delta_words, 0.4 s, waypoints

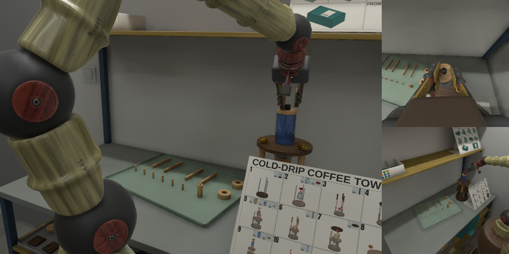R 302 173 893, 27 69 67, 93 -2 -36, 27. Base. Camera 1397, 1 28 96, 100 -2 0

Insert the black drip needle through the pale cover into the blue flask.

R up 6 away 1 tipaway 0 open 1 B500500500
